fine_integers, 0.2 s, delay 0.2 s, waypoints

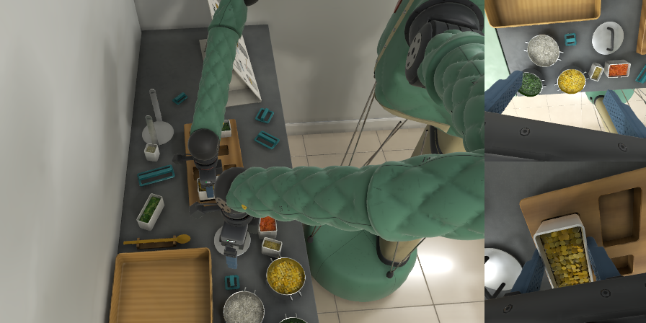R 599 331 877, -1 0 -100, 36 -93 0, 54. L 432 606 1126, 0 0 -100, 0 -100 0, 110. Base. Camera 317 1024 2017, 14 -57 -81, -97 -24 -1
59930,33075,87736,-30856,-5814,86,5377,43199,60583,112637,31383,6,-37,11000,0,0,0

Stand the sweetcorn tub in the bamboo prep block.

59860,33079,86717,-30876,-5736,108,4767,43198,60555,112647,31397,3,-17,11000,19,55,-2
